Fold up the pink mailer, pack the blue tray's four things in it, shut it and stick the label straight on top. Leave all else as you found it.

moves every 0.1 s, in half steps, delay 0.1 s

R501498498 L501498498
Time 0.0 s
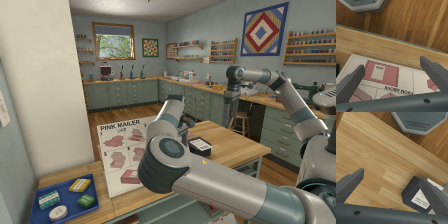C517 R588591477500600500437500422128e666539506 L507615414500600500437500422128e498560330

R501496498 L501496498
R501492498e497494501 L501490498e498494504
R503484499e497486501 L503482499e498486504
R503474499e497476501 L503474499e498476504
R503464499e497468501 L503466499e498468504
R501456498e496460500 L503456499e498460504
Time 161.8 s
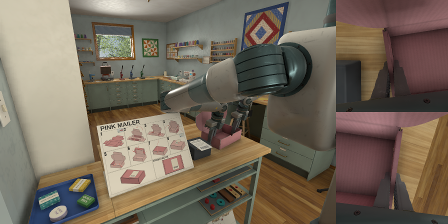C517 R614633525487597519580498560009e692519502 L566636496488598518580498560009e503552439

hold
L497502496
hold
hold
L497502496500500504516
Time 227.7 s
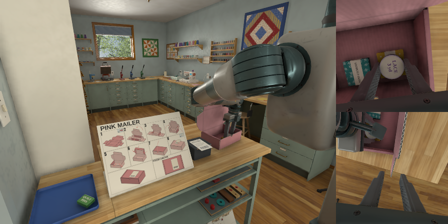C517 R608584548501600498441502581036e678526504 L601634512494599508581501559053e541549454

L497498496500500500513
hold
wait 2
L499494497
L499476497
L498450499
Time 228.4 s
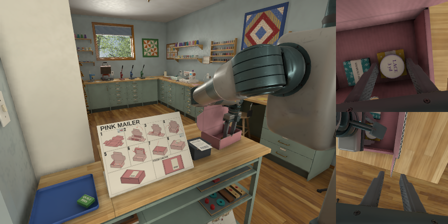C517 R608584549501600498441502581036e678526504 L601634512494600508581501559066e540549454

L498414499
L495392493
L465398467
L432424440
L403444416500500500500
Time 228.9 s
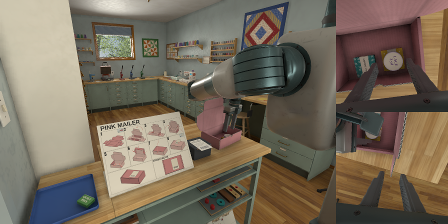C517 R608584549501600498441502581036e678526504 L599617510494599508581500559066e531540455

L389454408
L386458401
L387460400
L388462398
L388464396497498501500
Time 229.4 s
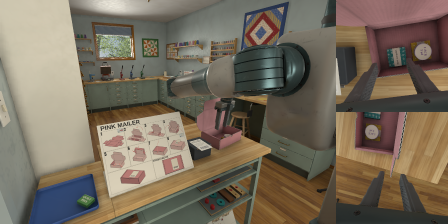C517 R608584548501600498441502581036e679526504 L577608492494599509581500559066e504536445

L390468392497496501500e382482426
L394472390498494499500e388482420
L395474388498494499500e392478416
L396478386497494501500
L393478387497494501500
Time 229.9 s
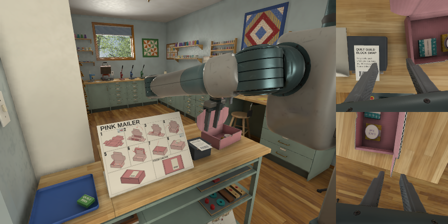C517 R608584548501600498441502581036e679526504 L556602471494599509579499561066e481532429

L393480387497492501500
L391480391497492501500
L388484393497490501500
L385486399499490502500e412478357
L381490401500490500500e419472342
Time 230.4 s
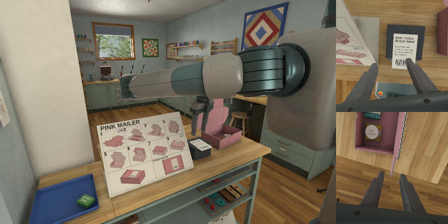C517 R607584548501600498441502581036e678526504 L534598449493599508576500565066e461529404

L379492407500490500500
L377494410498488499500
L375496414497488501500
L374498416499488502500
L373500419499488502500
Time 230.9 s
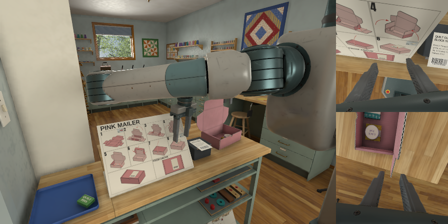C517 R607584548502600498441502581036e678526504 L509597431493599507571500571066e449524368

L373500419499486502500
L372498421499486502500
L371500418499486502500
L371500418500488500500
L372498421500488500500
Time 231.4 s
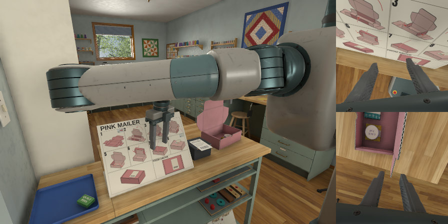C517 R607584548502600498441502581036e678526504 L483598415492600506564500577066e450517333

L372498421502488501500
L372498421501486503500
L370500420501486503500e533478407
L372502421499486502500e529484423
L371508423499486502500e527488440
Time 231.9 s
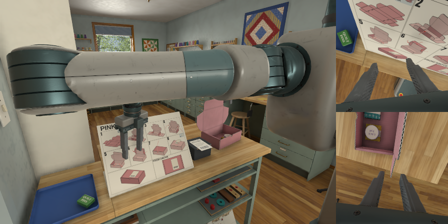C517 R607584548502600498441502581036e678526504 L457598399492599506557500582066e457511311

L370514429499486502500e520492454
L369526435499486502500
L368536442501484503500
L370548447501484503500
L378562453501484503500
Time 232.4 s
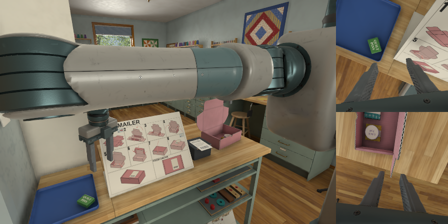C517 R607584548502600498441502581036e678526504 L430603386491600505548500588066e460510304

L406586469499486502500
L438608485499490502500
L469608500499494502500
L488592505
L500558504501498503500
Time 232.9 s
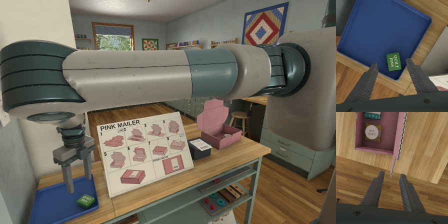C517 R607584548502600498441502581036e678526504 L415622381491600504541500591066e456513313

L504528502
hold
hold
hold
hold
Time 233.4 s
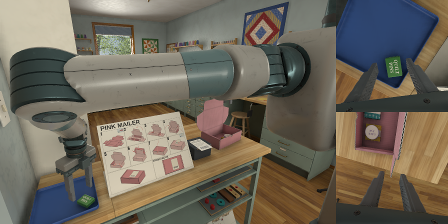C517 R607584548502600498441502581036e678526504 L415627381490599504541500591066e455514315

hold
hold
L506496501
hold
hold
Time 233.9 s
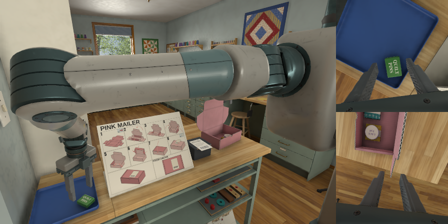C517 R607584548502600498441502581036e678526504 L415627382490599504541500591066e455514315

hold
hold
L504520500500498500497
L505540498
L505558498500498500497
L504558497
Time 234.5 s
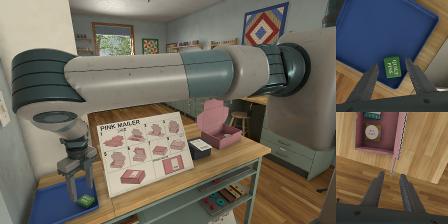C517 R607584548502600498441502581036e678526504 L415631382490599504540500592060e454516317

L503542499500500500497
hold
L503506499500500500497
hold
hold
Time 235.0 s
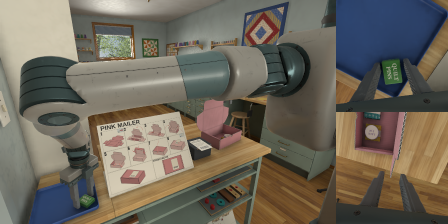C517 R607584548502600498441502581036e678526504 L415638382491599504540500592054e453517320

hold
L501496498500500500497
hold
L503496499499500502497
hold
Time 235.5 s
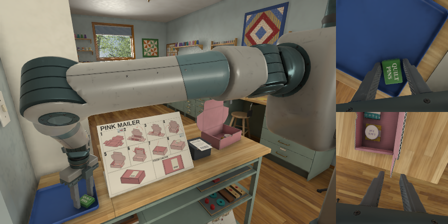C517 R607584548502600498441502581036e678526504 L415638382491599504540500592048e453517320

L503498499500500500497
hold
L501498498502500501497
hold
L503496499500500500497
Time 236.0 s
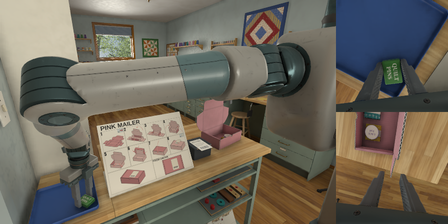C517 R607584548502600498441502581036e678526504 L415638382490599504540500592042e453517320

L503496499500500500500
L503496499500500500497
hold
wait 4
L503484499
L503462499
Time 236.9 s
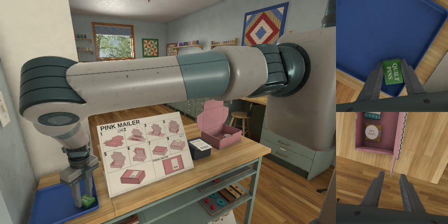C517 R607584548502600498441502581036e678526504 L415638382490599504540500592040e453517320

L503432499
L502402496
L505380494500502500500e519476447
L512366490500504500500e523476440
L537372498500508500500e524480443
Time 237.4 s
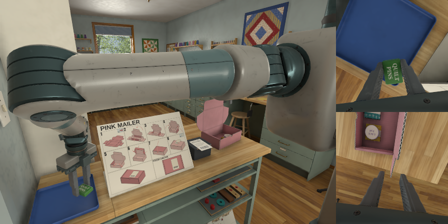C517 R607584548502600498441502581036e678527504 L416619381490599504541500591040e457512311

L573392511500512500500e520486454
L605418527500514500500
L623436540500516500500
L630448548500516500500
L634458555499516497500
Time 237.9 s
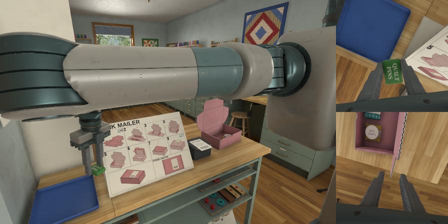C517 R607584548502600498441502581036e678526504 L434602387490599505549500587040e460510304

L636470563499514497500
L634480568499514497500
L634488573500514500500
L633492574500512500500
L632496576501512498500
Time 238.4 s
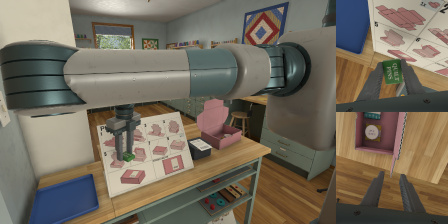C517 R607584548502600498441502581036e678526504 L461598401491599506557501582040e455512315

L632496576501512498500
L630496575501514498500
L632496576501514498500e473530645
L632496576500512500500e479532657
L630494575500512500500e488530666
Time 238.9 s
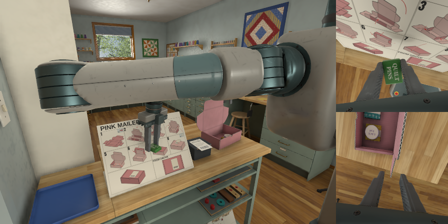C517 R607584548502600498441502581036e678526504 L486598417492599507564500577040e449519340

L633496574500512500500e497530673
L632496576500514500500
L632496576500514500500
L629496577501512498500
L627500581501512498500e551528677
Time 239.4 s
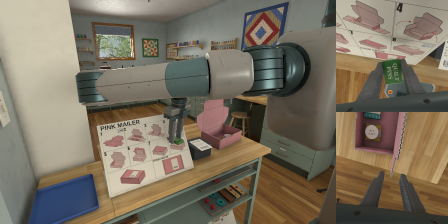C517 R607584548502600498441502581036e678526504 L512598433492599507571501571040e451525376

L627502582501512498500e564522674
L622504587500510500500
L620506591500510500500
L617510593500510500500
L613512596501508498500
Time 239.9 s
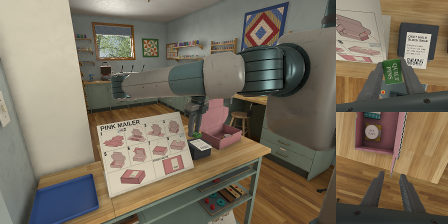C517 R607584548502600498441502581036e678526504 L536599451493599507576501565040e465530410

L609516600503508499500e595520618
L605518603503506499500e598516609
L604520605503506499500e603512602
L603520607503506499500
L602524606501506498500
